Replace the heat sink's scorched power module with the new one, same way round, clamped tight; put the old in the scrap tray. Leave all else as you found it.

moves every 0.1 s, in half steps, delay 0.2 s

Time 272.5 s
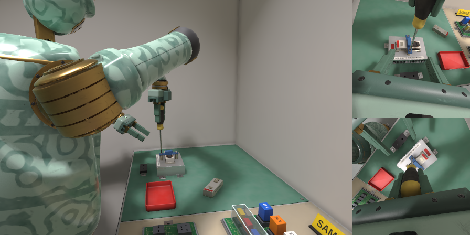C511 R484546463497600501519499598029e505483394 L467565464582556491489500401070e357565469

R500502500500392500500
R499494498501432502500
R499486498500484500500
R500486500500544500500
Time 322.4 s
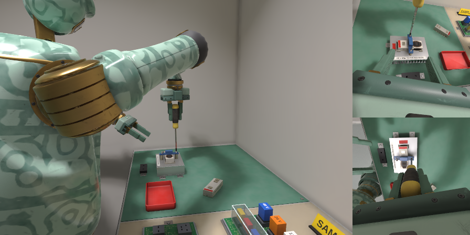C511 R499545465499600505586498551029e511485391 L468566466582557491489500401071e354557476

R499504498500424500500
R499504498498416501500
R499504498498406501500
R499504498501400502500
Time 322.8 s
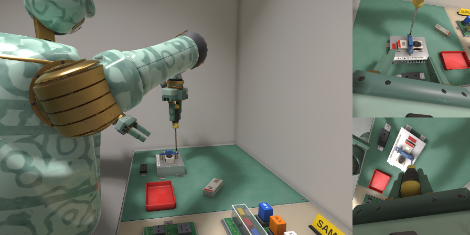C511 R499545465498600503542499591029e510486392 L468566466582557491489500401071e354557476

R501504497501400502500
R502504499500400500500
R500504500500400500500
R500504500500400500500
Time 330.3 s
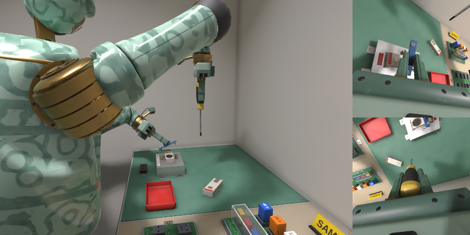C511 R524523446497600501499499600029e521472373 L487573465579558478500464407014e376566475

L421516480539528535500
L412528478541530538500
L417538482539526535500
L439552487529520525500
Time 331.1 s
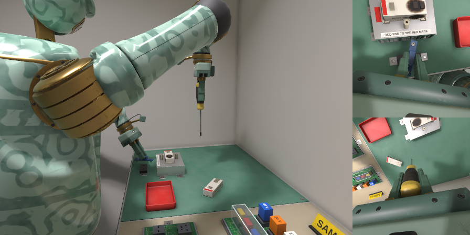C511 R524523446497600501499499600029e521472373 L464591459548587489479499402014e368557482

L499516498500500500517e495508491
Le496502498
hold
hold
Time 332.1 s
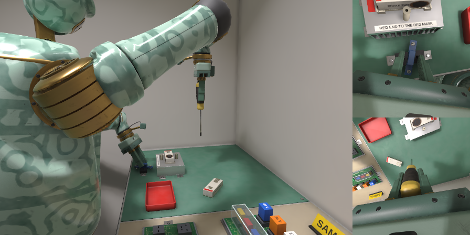C511 R524523446497600501499499600029e521472373 L463592459548587489479499402031e367558480

L539420507501484518500
L571426509501474530533
L593440512501466537500
L597454510501466537517
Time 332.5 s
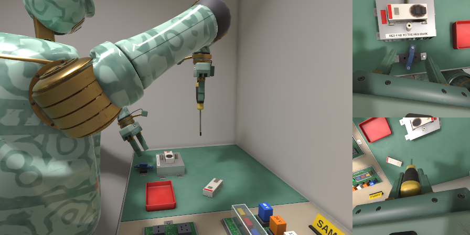C511 R523523446497600501499499600029e520472373 L471575461538592494491497400093e387549489

L574466507502472527500
L547476505503482517500
L520488502501492509500
L505496501
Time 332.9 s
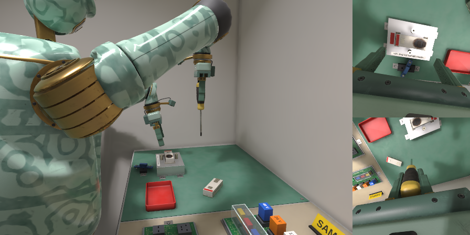C511 R524523446497600501499499600029e520472373 L486568462518598501511499401110e414535490

L500498500
hold
hold
hold
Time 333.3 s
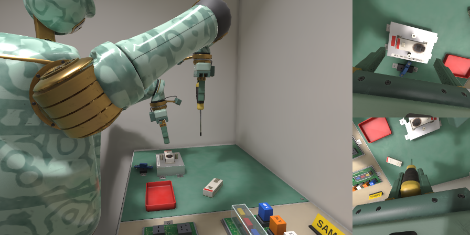C511 R524523446497600501499499600029e521472373 L488567462516599501513499401110e415534489

L502514499
L504530500
L506552499
L506566499
L507566500
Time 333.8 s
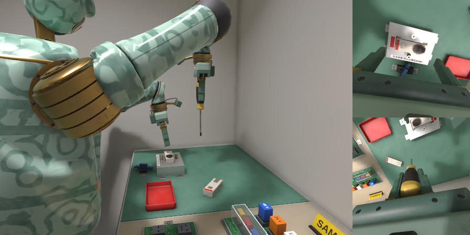C511 R524523446497600501499499600029e521472373 L489573462516599501513499401110e415538488

L507556500e494546478
L504538500
L502520499
L500506500
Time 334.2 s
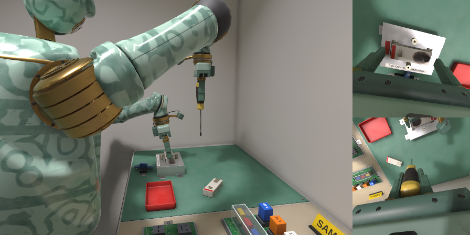C511 R524523446497600501499499600029e521472373 L490585462515599501513499401110e414548483

hold
hold
L500498500502500499460
L500498500502500499460
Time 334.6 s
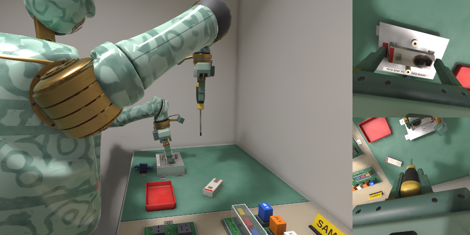C511 R524523446497600501499499600029e521472373 L490587463516599501513499401110e414548483

L499500498500500500460
L499500498500500500490
L499500498500500500490
L499500498500500500490
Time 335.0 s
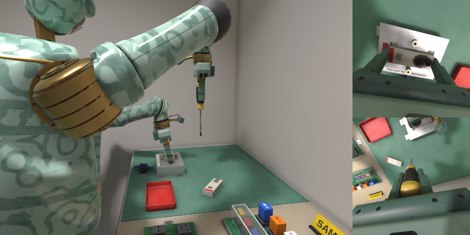C511 R524523446497600501499499600029e521472373 L490587463516599501513499401092e414548483

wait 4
L500490500
L499480498
L498462485
L497450467
L494454436
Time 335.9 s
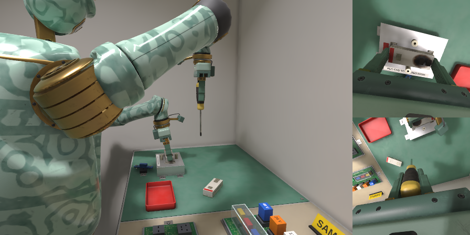C511 R524523446497600501499499600029e521472373 L490584462516599501513499401092e415546484

L492470405
L490486381
L490496369
L488500363e566496454
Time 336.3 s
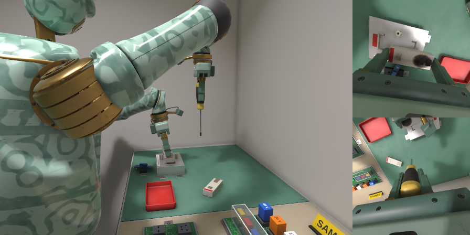C511 R524523446497600501499499600029e520472373 L489576443516599502513500401092e423540483

L488504365497500499500
L491510382
L492518405
L493522437
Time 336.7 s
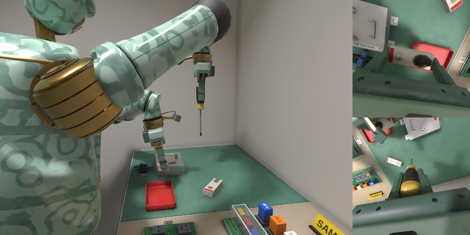C511 R524523446497600501499499600029e520472374 L486577415516599502513500401092e437539472

L496520465
L497512488
hold
L500498500
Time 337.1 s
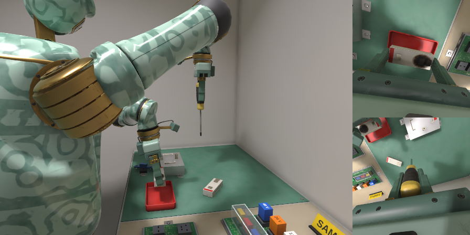C511 R524523446497600501499499600029e521472374 L486582405516599501513499401092e440542466

hold
hold
hold
L499510498
L499524498
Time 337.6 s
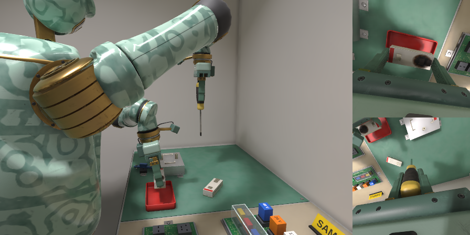C511 R524523446497600501499499600029e521472373 L486582405516599501513499401092e440542466

L500538500e485538490
L498548501e480544486
L497546499e481538488
L499536498e485528490
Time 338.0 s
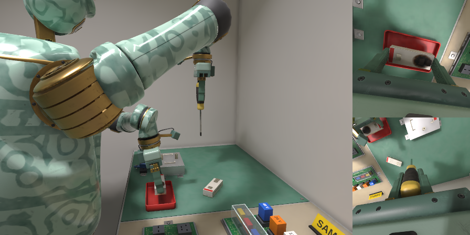C511 R524523446497600501499499600029e521473373 L486590405516599501513499401092e437549464

L499522498500498500500
L500510500500498500510
L500504500500500500508
hold
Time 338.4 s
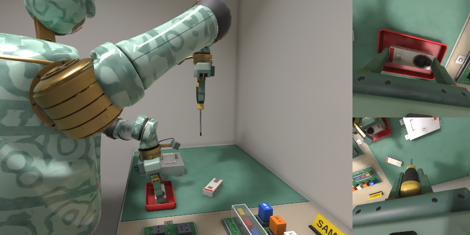C511 R524523446497600501499499600029e521472373 L486595405516599502514499401092e435553463

hold
hold
hold
hold
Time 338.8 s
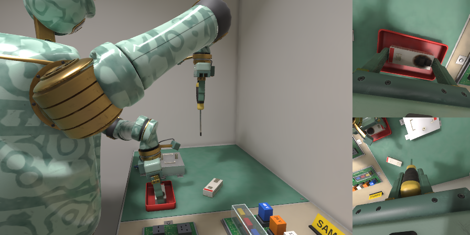C511 R524523446497600501499499600029e521473373 L486596405516599502513500401100e435553463

hold
L497486499
L496472500500498500500
L496450509502492499500
L497430523502482499500
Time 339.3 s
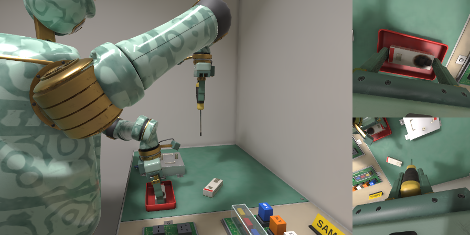C511 R524523446497600501499499600029e521473373 L486594405516599502514499401100e436551464

L499420542503462501500
L503422563504444502500
L503438580504432502500e499414545
L504458589504424500500e487430540
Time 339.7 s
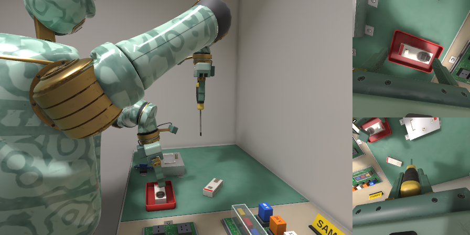C511 R524523446497600501499499600029e521473373 L485579412516599507534501406100e440534471

L505478590504422500500e482442536
L503490591505422501500e481452530
L503496591505420501500e480460526
L504496589506420499500
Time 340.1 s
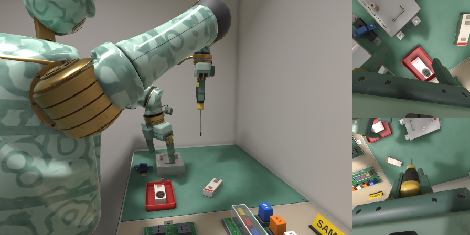C511 R524523446497600501499499600029e521473373 L487571434507598518583504445100e436521480

L504494589506422499500
L504490589507422500500
L503486587505422501500
L502482585504422500500
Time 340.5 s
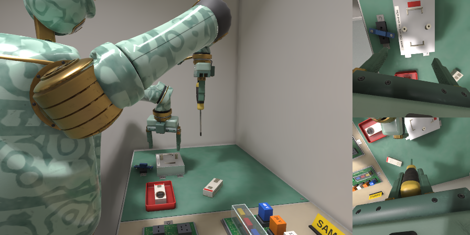C511 R524523446497600501499499600029e521473373 L488571451496597522600505495100e432513484

L502482585506422499500
L503480587506422499503e495476503
L503480584504422500500e500482500
L504480581504424500505
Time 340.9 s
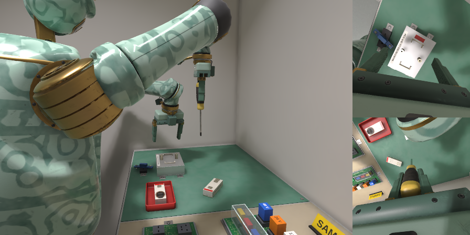C511 R524523446497600501499499600029e521472373 L489567470483597519585505552100e430506485

L505480574506430499500
L503480568507438500500
L502486550504454500500
L501490530502470499500
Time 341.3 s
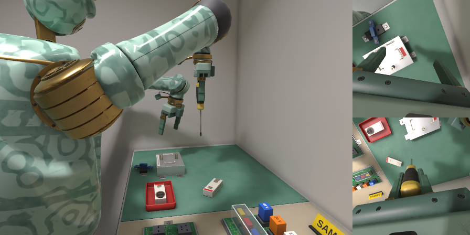C511 R524523446497600501499499600029e521473373 L490563487474596510544502590108e432502484

L501496513502486499500
hold
hold
hold
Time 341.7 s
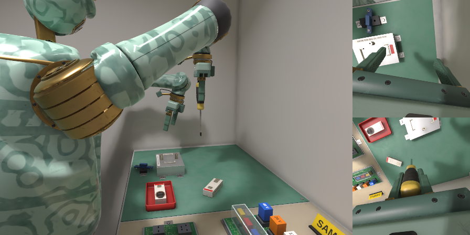C511 R524523446497600501499499600029e521473373 L490562493472596506526501597108e433502483

hold
B498495495
B494486487
B489477478
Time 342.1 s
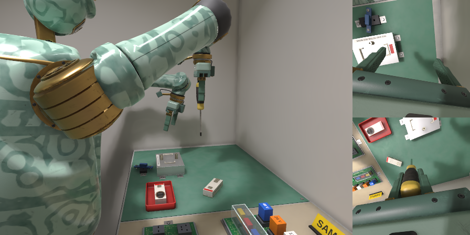C511 R524523446497600501499499600029e521473372 L490562493473596506526501596108e434502482

B485469470
B482462464
B480458459
B478455456
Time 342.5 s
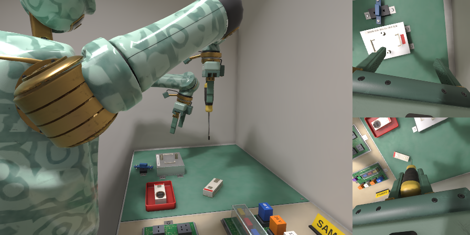C511 R533523425497600501507499600029e525473349 L503562475473596508534501594108e448502466

B477454456
B478456457
B480459460
B483464466
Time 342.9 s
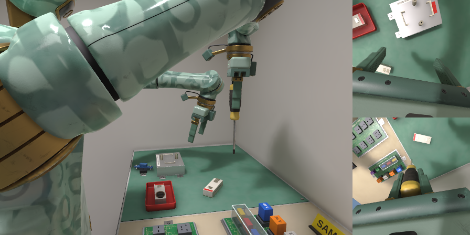C511 R545523387497600501520499598029e527473313 L523562440474596512546501589108e467502439

L498500504 B486471472
B491480480
B495489489
hold
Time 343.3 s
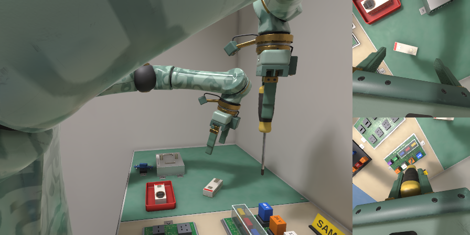C511 R551523356497600502530499595029e526473289 L534562411476596515555501584108e477502420

hold
hold
hold
hold
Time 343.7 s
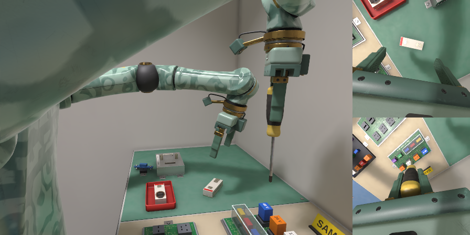C511 R552523355497600501530499595029e526473287 L535562411476596515555501583108e477502419

L498510501
L495524503
L492544507
L491560508
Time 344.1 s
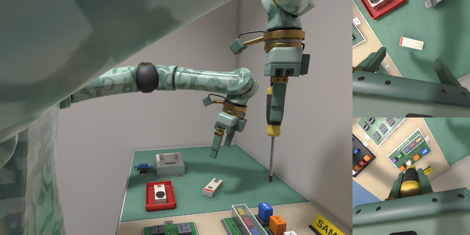C511 R552523355497600502530499595029e526473287 L535564411476596515555501583108e477503419

L489576509
L489584509
L489582509
L489572509
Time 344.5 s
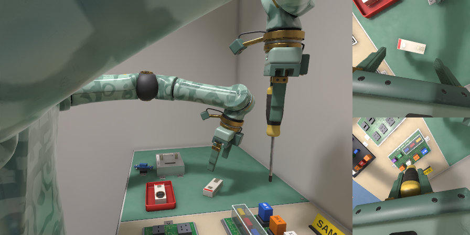C511 R552523355497600502530499595029e526473287 L532580413476596515555501583108e476513421

L489558509
L491544508
L493528504
L496514500
